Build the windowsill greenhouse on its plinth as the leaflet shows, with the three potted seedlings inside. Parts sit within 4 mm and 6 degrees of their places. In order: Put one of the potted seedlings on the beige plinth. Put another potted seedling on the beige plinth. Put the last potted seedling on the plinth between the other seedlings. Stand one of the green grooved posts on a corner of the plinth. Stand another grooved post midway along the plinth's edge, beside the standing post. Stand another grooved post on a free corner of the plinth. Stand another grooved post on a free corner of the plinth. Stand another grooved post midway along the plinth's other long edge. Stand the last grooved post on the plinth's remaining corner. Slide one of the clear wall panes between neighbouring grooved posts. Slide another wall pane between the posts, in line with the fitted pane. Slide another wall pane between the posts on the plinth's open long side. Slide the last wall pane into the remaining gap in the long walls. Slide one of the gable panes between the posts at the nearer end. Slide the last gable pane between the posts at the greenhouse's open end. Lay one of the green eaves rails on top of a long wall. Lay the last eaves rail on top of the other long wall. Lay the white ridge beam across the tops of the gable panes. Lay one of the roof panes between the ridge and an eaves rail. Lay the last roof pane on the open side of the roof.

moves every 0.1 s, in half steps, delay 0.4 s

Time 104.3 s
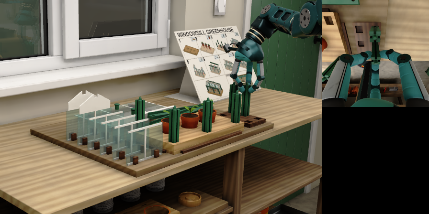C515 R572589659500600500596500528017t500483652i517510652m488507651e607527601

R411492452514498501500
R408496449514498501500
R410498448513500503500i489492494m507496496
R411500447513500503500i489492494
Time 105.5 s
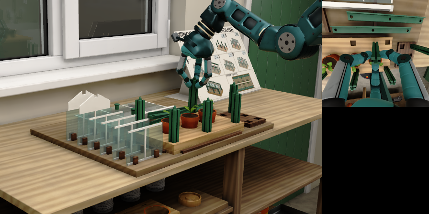C515 R523581630497597522596496529017t500483652i517510652m488507651e585541576

R489514483500500500500i489491494
Ri489491494
Ri489491494
Ri489491494
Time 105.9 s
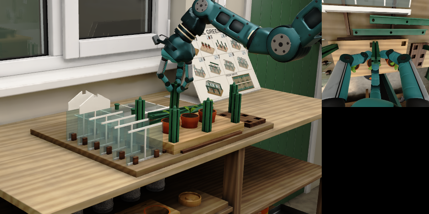C515 R512582620497597524596496528017t500483652i517510652m488507652e581541571

Ri489491494
R503502497500500497500i489491494
R505504496501500494500i489490494
R503506497i489490494
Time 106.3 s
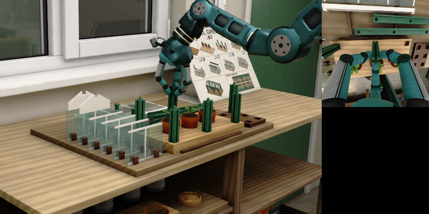C515 R511583619497597524596496528017t500483652i517510652m488507652e580541569

R502506499i489490493
R500504497i489490493m506497497
R501502494i489490493m506497497
R501502494i489490493
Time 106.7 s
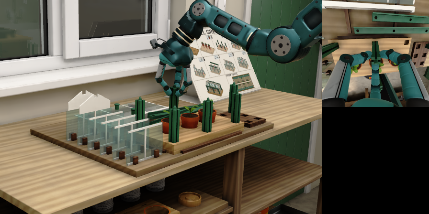C515 R512584618500597524596493528017t500483652i517510652m488507652e580541569

R500502497499500498500t501510495i489490493
R499500508489500499500i489490493
R498502523476500499500i489490493
R500504531469500500500t501510495i489490493
